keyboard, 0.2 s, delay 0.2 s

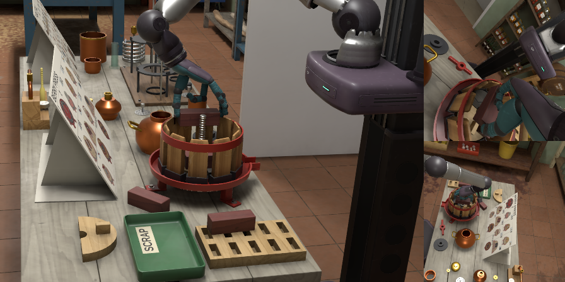R -5 613 1628, 4 97 -24, 94 4 33, 55, tips 15 0 124, 19 32 78, 3 108 126, -13 114 119, -29 107 101. Base. Camera 799, 2 39 92, 100 -6 0

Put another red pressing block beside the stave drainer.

> r28 s1 x15
